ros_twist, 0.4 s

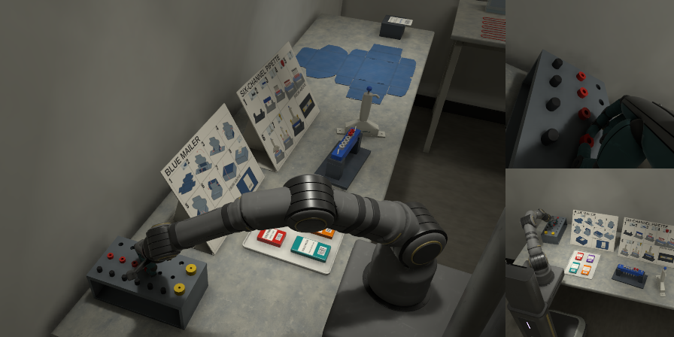R 612 165 88, 0 0 -100, 84 -54 0, 3, tips 15 27 90, 15 49 92, 5 36 56. Base. Camera 104 736 991, 30 -72 -63, -92 -40 2

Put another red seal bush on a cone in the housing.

twist: {linear: {x: -0.001, y: -0.003, z: 0.036}, angular: {x: 0.00, y: 0.00, z: 0.00}}
gripper: {position: 0.000}
thumb: {thumb_x: 0.000, thumb_y: 0.000, thumb_z: 0.000}
index: {index_x: 0.000, index_y: 0.000, index_z: 0.000}
middle: {middle_x: 0.000, middle_y: 0.001, middle_z: -0.004}
cmd_vel: {linear: {x: 0.000, y: 0.000}, angular: {z: 0.000}}
